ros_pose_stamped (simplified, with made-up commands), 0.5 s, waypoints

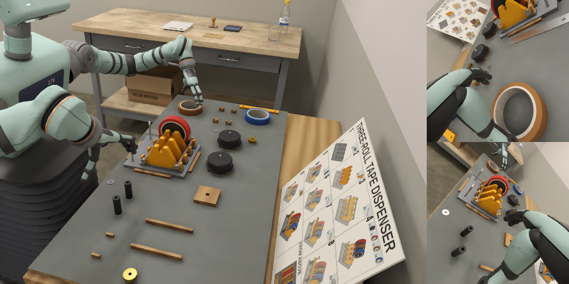R 476 -218 175, 0 0 -100, 32 95 0, 81, tips 13 -27 94, 18 105 94, 3 106 95. L 467 397 64, 0 -1 -100, -71 71 -1, 81, tips 13 26 94, 18 -105 94, 3 -106 95. Base. Camera 820 -727 621, -18 82 -54, 97 25 5
right_pose: {position: {x: 0.4760, y: -0.2178, z: 0.1750}, orientation: {x: -0.160, y: -0.987, z: 0.002, w: 0.001}}
right_gripper: {position: 0.0806}
right_thumb: {thumb_x: 0.0126, thumb_y: -0.0267, thumb_z: 0.0937}
right_index: {index_x: 0.0181, index_y: 0.1047, index_z: 0.0943}
right_middle: {middle_x: 0.0033, middle_y: 0.1057, middle_z: 0.0947}
left_pose: {position: {x: 0.4667, y: 0.3969, z: 0.0636}, orientation: {x: -0.384, y: 0.923, z: -0.003, w: 0.000}}
left_gripper: {position: 0.0806}
left_thumb: {thumb_x: 0.0129, thumb_y: 0.0264, thumb_z: 0.0938}
left_index: {index_x: 0.0176, index_y: -0.1049, index_z: 0.0943}
left_middle: {middle_x: 0.0034, middle_y: -0.1059, middle_z: 0.0950}
base: {forward: 0.0000, left: 0.0000, turn_left: 0.000}

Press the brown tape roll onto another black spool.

right_pose: {position: {x: 0.4759, y: -0.2177, z: 0.1749}, orientation: {x: -0.161, y: -0.987, z: 0.003, w: 0.002}}
right_thumb: {thumb_x: 0.0125, thumb_y: -0.0268, thumb_z: 0.0936}
left_pose: {position: {x: 0.4652, y: 0.3976, z: 0.0454}, orientation: {x: -0.380, y: 0.925, z: 0.001, w: 0.002}}
left_thumb: {thumb_x: 0.0130, thumb_y: 0.0267, thumb_z: 0.0936}
left_index: {index_x: 0.0175, index_y: -0.1050, index_z: 0.0942}
left_middle: {middle_x: 0.0034, middle_y: -0.1061, middle_z: 0.0950}
